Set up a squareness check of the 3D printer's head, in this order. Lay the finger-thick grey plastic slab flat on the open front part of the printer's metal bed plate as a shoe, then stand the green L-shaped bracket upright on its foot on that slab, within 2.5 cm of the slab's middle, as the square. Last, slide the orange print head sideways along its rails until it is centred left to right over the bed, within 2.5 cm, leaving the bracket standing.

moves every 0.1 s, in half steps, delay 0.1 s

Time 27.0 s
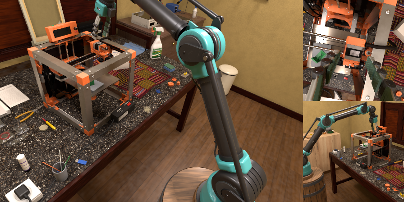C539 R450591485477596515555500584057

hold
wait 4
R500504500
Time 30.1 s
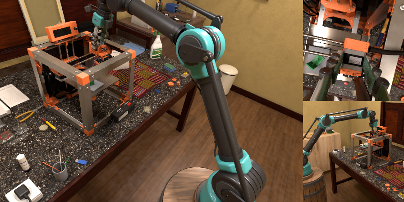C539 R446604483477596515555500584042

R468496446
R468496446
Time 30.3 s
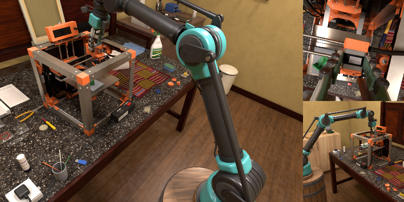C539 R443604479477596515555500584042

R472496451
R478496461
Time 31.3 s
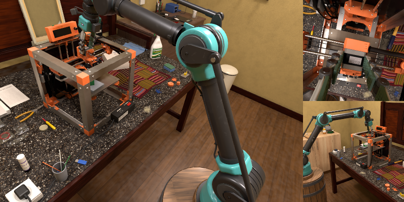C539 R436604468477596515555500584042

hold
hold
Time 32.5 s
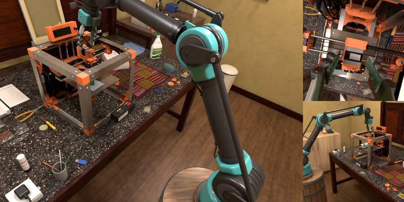C539 R437596467477596515555500584058

R527422482500500500540
R524434485500500500539
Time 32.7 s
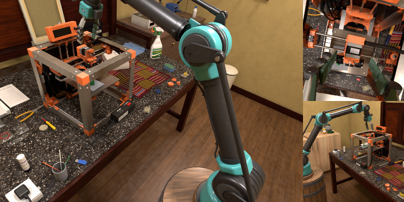C539 R440587466477596515555500584077

R519454489
R511474494
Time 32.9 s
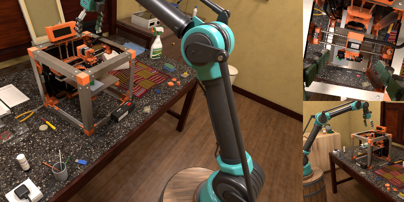C539 R442580464477596515555500584103

R505488496
hold
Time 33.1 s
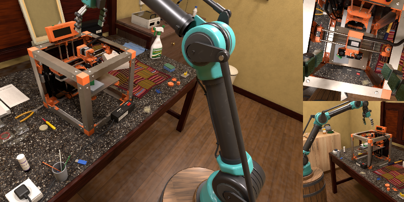C539 R443577463477596515555500584116

hold
hold
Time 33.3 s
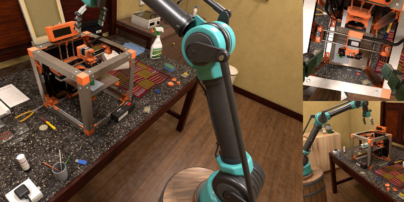C539 R443577463477596515555500584116

hold
R504496499
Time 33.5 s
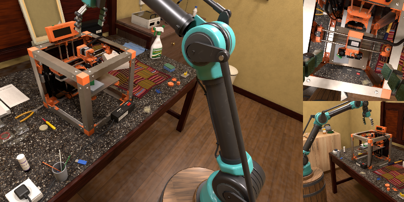C539 R443577463477596515555500584116

hold
hold
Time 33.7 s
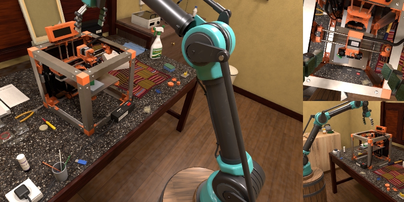C539 R443577463477596515555500584116

hold
hold
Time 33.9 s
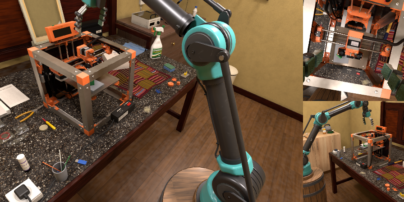C539 R443577463477596515555500584116

done
